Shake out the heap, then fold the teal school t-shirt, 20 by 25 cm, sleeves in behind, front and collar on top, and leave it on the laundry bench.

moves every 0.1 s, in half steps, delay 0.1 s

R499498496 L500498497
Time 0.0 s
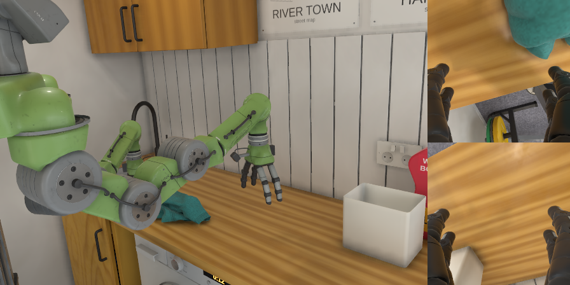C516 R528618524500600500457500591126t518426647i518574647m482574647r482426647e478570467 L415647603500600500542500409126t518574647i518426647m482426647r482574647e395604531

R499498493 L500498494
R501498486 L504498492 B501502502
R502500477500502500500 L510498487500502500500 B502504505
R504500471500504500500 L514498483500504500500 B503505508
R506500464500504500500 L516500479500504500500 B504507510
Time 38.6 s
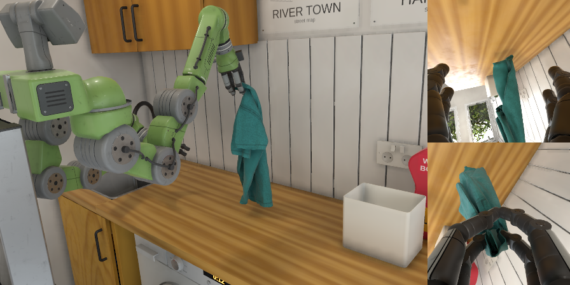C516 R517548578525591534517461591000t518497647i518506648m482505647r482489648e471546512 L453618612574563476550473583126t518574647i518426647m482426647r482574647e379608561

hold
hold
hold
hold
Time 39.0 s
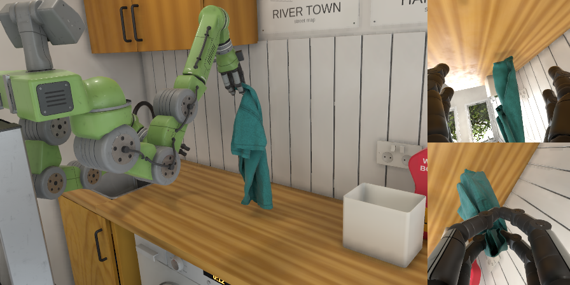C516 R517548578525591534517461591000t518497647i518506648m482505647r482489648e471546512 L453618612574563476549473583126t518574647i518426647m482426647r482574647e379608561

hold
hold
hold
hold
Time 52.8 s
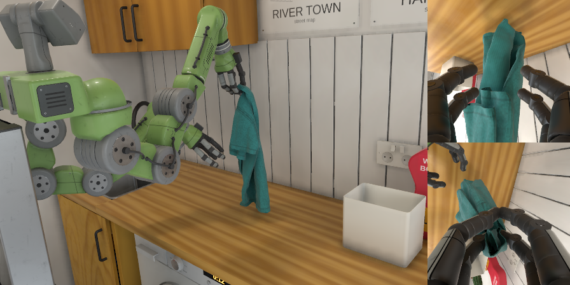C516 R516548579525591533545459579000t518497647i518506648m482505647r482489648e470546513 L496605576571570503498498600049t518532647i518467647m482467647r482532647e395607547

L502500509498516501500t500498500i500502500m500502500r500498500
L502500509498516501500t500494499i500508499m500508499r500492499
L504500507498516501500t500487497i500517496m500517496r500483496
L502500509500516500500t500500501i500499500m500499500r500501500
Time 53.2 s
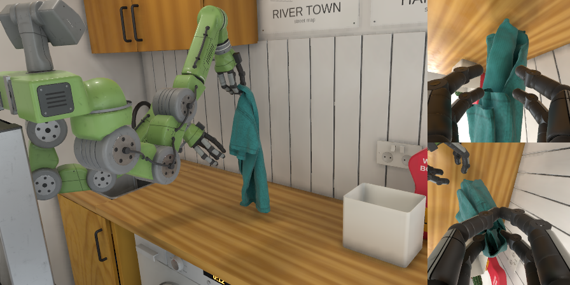C516 R516548579525591533545459579000t518497647i518506648m482505647r482489648e470546513 L497605578570571494510499600032t518525646i518477646m482477646r482523646e398605551

L502500509499516498500t500504501i500494501m500494501
L502500509499516498500
L501500507499516498500t500503500
L501500507499516498500
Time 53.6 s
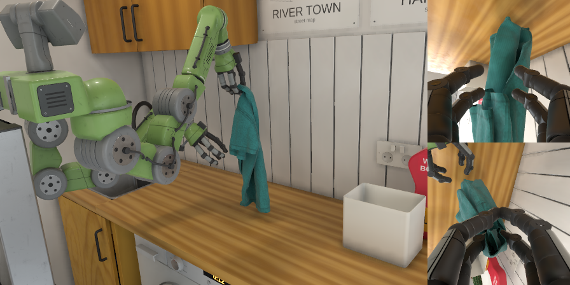C516 R516548579525591533545459579000t518497647i518506648m482505647r482489648e470546513 L497605580570570485522499598041t518529647i518472646m482472646r482528646e399604554

L501500507499516498500
L501500507499514498500
L501500504500510497500
hold
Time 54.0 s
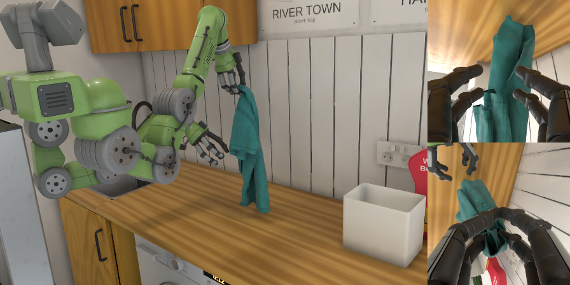C516 R516548579525591533545459579000t518497647i518506648m482505647r482489648e470546513 L498606581569569478531500595042t518529646i518471646m482471646r482529646e401602557

hold
hold
L500498497
L506498495
L513498494
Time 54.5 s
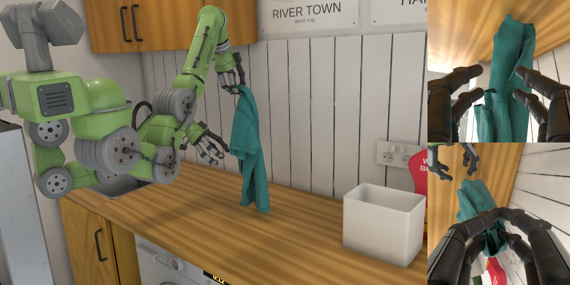C516 R516548579525591533545459579000t518497647i518506648m482505647r482489648e470546513 L498606581569569478531500595042t518529646i518471646m482471646r482529646e401602557

L515498493
L516496491
L516496491
L516496491500500500500
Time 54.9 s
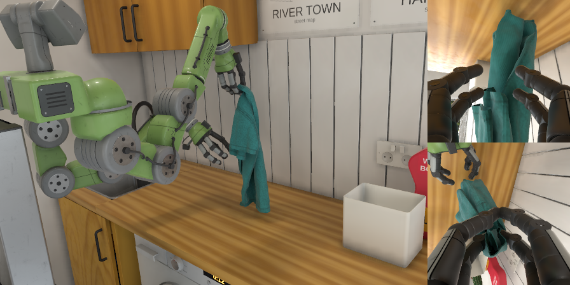C516 R516548579525591533545459579000t518497647i518506648m482505647r482489648e470546513 L502605580569569477532500595042t518529646i518471646m482471646r482529646e404601557

L514498491
L516496491
L515496493
L512498492
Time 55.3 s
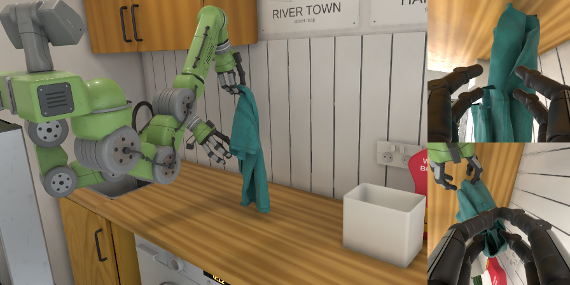C516 R516548579525591533545459579000t518497647i518506648m482505647r482489648e470546513 L506605579568569477532500595042t518529646i518471646m482471646r482529646e406600558

L508498494
hold
hold
L499498498
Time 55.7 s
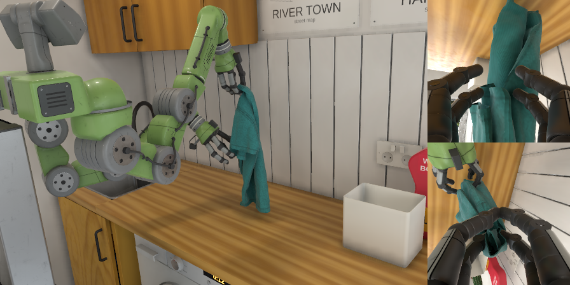C516 R516548579525591533545459579000t518497647i518506648m482505647r482489648e470546513 L508605578569569477532500595042t518529646i518471646m482471646r482529646e407600558

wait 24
Lt500499500i500501500m500501500r500499500
L499494498t500495500i500505500m500505500r500496500
hold
L497494497t500495500i500505500m500505500r500496500
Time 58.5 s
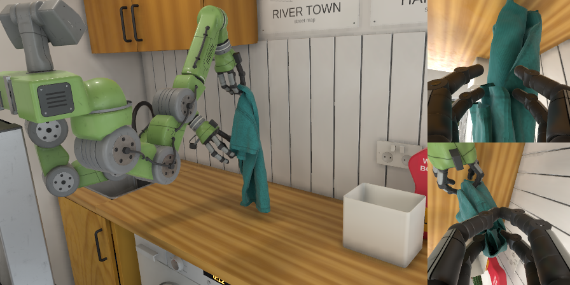C516 R516548579525591533545459579000t518497647i518506648m482505647r482489648e470546513 L508604578569569477532500595035t518525646i518474646m482474646r482526646e407600558

L496496498t500495500i500505500m500505500r500496500
Lt500495500i500505500m500505500r500496500
Lt500495500i500505500m500505500r500496500
Lt500495500i500505500m500505500r500496500
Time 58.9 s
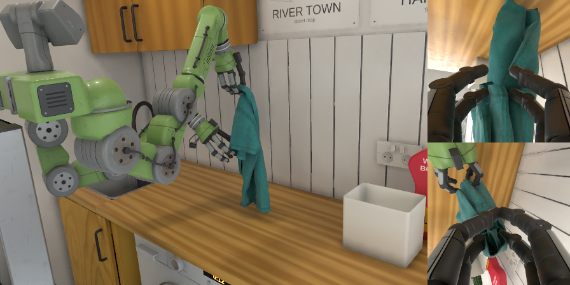C516 R516548579525591533545459579000t518497647i518506648m482505647r482489648e470546513 L507604578569569477532500595024t518519646i518480646m482480646r482522646e407600558

Lt500495500i500505500m500505500r500496500
Lt500495500i500505500m500505500r500496500
Lt500495500i500505500m500505500r500496500
Lt500496500i500505500m500505500r500496500
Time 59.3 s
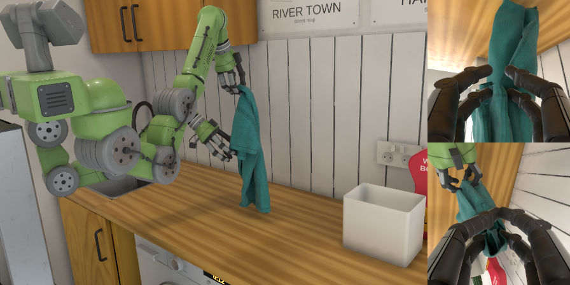C516 R516548579525591533545459579000t518497647i518506648m482505647r482489648e470546513 L508604578569569477532500595012t518513646i518485646m482485646r482518646e407600558

Lt500495500i500505500m500505500r500496500
Lt500495500i500505500m500505500r500496500
Lt500495500i500505500m500505500r500496500
Lt500495500i500505500m500505500r500496500
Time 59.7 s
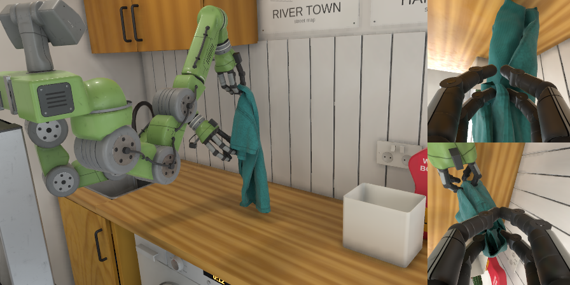C516 R516548579525591533545459579000t518497647i518506648m482505647r482489648e470546513 L508604578569569477532500595000t518507646i518491647m482491647r482513646e407600558

Lt500495500i500505500m500505500r500496500
Lt500495500i500505500m500505500r500496500
Lt500494499i500507499m500506499r500495500
Lt500495499i500508499m500506499r500494500
Lm500506499r500493499
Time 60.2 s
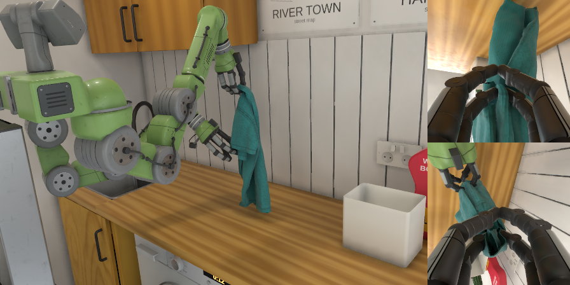C516 R516548579525591533545459579000t518497647i518506648m482505647r482489648e470546513 L508604578569569477532500595000t518505648i518493649m482494648r482511648e407600558

Lr500492499
Li500508497m500505498r500494498
Lt500490495i500515493m500513494r500487494
Lt500482490i500526485m500525486r500476487
Lt500474485i500537476m500535477r500465478
Lt500472483i500540472m500538473r500462475
Lm500538473r500462475
Lt500473483
hold
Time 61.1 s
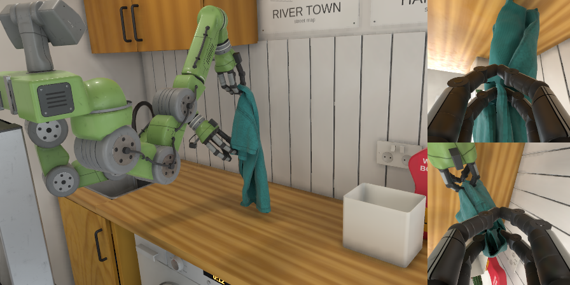C516 R516548579525591533545459579000t518497647i518506648m482505647r482489648e470546513 L508604578569569477532500595000t518503647i518494649m482495648r482510648e407600558

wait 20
R496498495500496497500 L488496505503498500500
R496498493500490494500 L479492512
R495500491498482491500 L467486523506498500500
R494500490497478490500 L458482528508498501500
R494500490497476487500 L455478530511496501500
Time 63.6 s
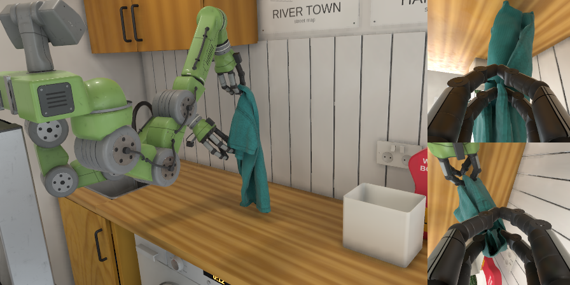C516 R516548578526590535535457583000t518497647i518506648m482505647r482489648e469548512 L503602582569570481530497595000t518503647i518494649m482495648r482510648e404599558

R495500488496476485500 L455476530511496501500
R495500488494474487500 L459474529510496502500
R495500488494474487500 L461472528511496504500
R498500488494476487500 L464470525511496504500
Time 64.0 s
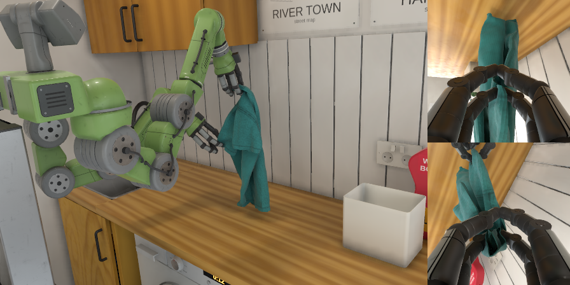C516 R515548576528589537515458589000t518497647i518506648m482505647r482489648e468550509 L494597589569572488527490596000t518503647i518494649m482495648r482510648e401598559

R497502490495476488500 L465468524511496504500
R495500488494476487500 L468462521512496505500
R497500487494474487500 L470458520514496507500
R497500487494474487500 L470454520512494508500
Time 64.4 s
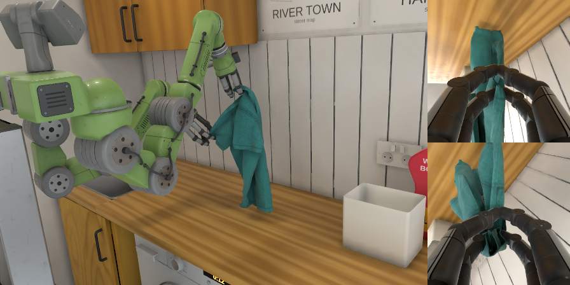C516 R515549574530587539495461592000t518497647i518506648m482505647r482489648e467552507 L487590594567575496525483595000t518503647i518494649m482495648r482510648e400593560

R497502487494476487500 L471452519512494508500
R497500487493476485500 L473452518514496507500
R497500487491476486500 L474454516514496507500
R497500487491476486500e500510497 L478454514511496507500
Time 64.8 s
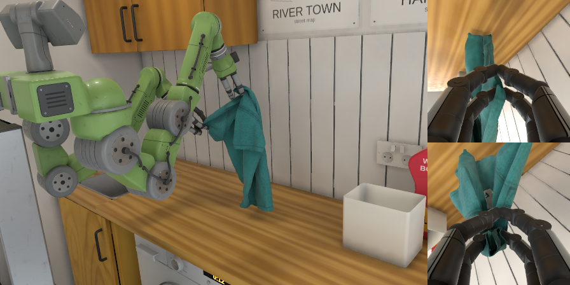C516 R515549572531586541475466591000t518497647i518506648m482505647r482489648e466553505 L481581599563578505523475594000t518503647i518494649m482495648r482510648e400586561

R497502490494476487500e503514500 L479454510511496507500
R497500490494476487500e502512499 L481460508510496505500
R498500488493476485500e502510499 L482464507510496505500
R498500488493476485500e502512499 L485464507508496504500
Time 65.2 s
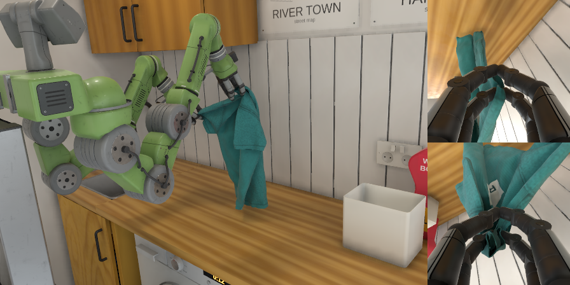C516 R514549570532585542456474586000t518497647i518506648m482505647r482489648e465556504 L477572602559580512521470593000t518503647i518494649m482495648r482510648e401580562

R497500490491476486500 L487464506508498504500
R497500490491476486500 L485466504508498504500
R497500490493476485500e503512500 L485468504508498504500
R497500490493476485500e502514499 L487466503507496502500e516486510
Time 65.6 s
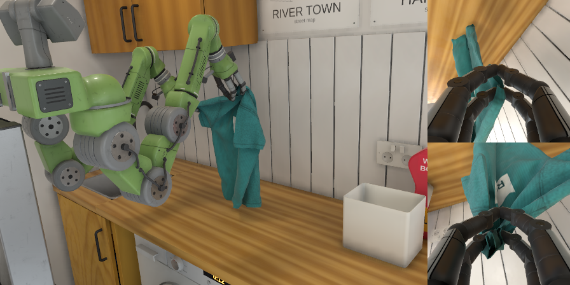C516 R514550569533584543440484578000t518497647i518506648m482505647r482490648e465558503 L474565604557580518521465591000t518503647i518494649m482495648r482510648e403576563

R495500491494478487500e502510499 L490468501507498502500e514484507
R496500493494482490500e501510502 L493474501e508484504
R498498494495486491500e504508505 L494482500503498500500e504486502
L496490498r500462475e504494502
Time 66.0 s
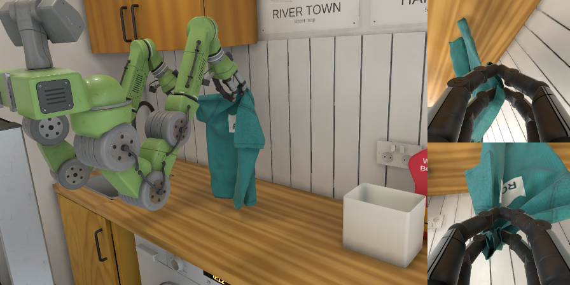C516 R514550567535583544428493569000t518497647i518506648m482505647r482490648e465560503 L473560604555581522520462590000t518503647i518494649m482495648r482510648e404573563

R497498497 Le504498502
L497498497
hold
hold
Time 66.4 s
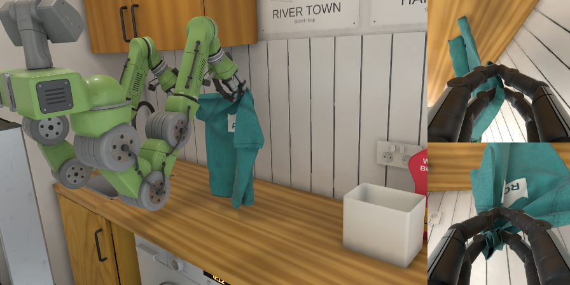C516 R514550567535583544426495568000t518497647i518506648m482505647r482490648e465560503 L473559604555580522519462590000t518503647i518494649m482495648r482510648e404573563

hold
R496498498
hold
R496498498
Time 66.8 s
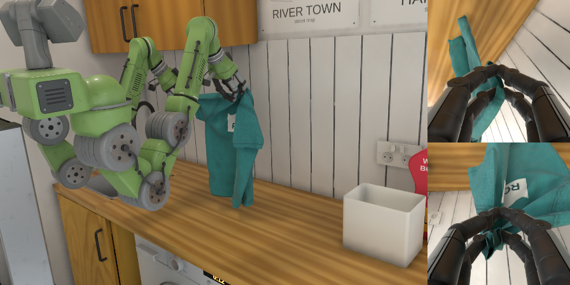C516 R514550567535583544426495568000t518497647i518506648m482505647r482490648e465560503 L473559604555580523519462590000t518503647i518494649m482495648r482510648e404573563

hold
hold
hold
hold
hold
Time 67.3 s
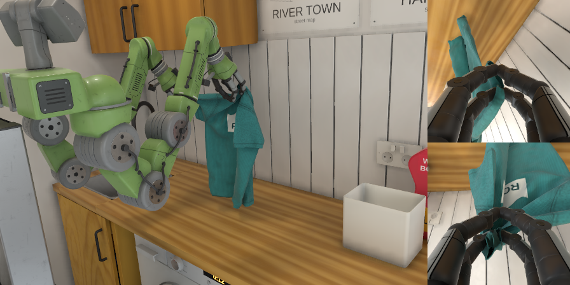C516 R514550568535583544426495568000t518497647i518506648m482505647r482490648e465560503 L473559604555580522519462590000t518503647i518494649m482495648r482510648e404573563

hold
hold
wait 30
L497486497504502499500
R497498497499498498500 L498472494507502496500
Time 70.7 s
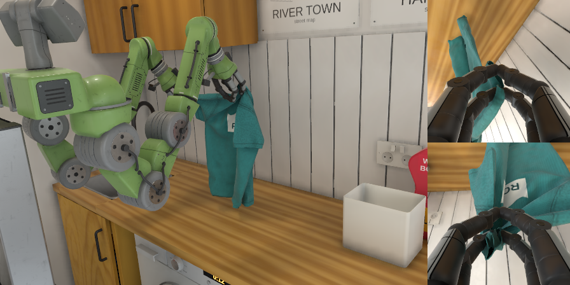C516 R514550568535583544427495568000t518497647i518506648m482505647r482490648e465560503 L473559604555580523519461590000t518503647i518494649m482495648r482510648e405572563

R496498498 L496454493513502494500
R494498500499498498500 L498442491516504491500
R496498501499496498500 L498436491519504492500
R496498501 L498438491518504493500
